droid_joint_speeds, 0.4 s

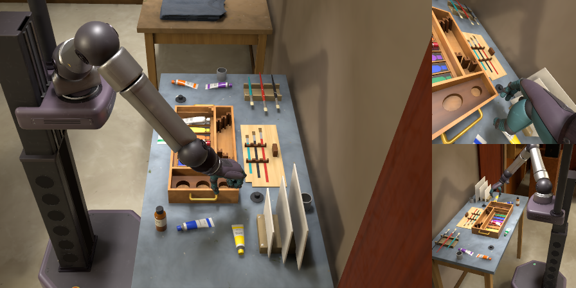R joints 60 55 25 93 34 29 -105, 513 -250 109, 1 1 -100, 88 48 1, 47, tips 15 16 125, 23 78 125, 6 78 126, -10 40 66, -21 39 59. Torso joints 820. Base. Camera 446 -1165 1108, 3 74 -67, 100 -2 2

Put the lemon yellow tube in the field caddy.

[-0.13, 0.32, -0.30, -0.60, 0.12, -0.13, 0.54, 0.51, 0.000, 0.000, 0.000, 0.000, 0.000, 0.000, 0.000, 0.000, 0.000, 0.000, 0.000, 0.000, 0.000, 0.000, 0.000, 0.000, 0.000, 0.000, 0.000]
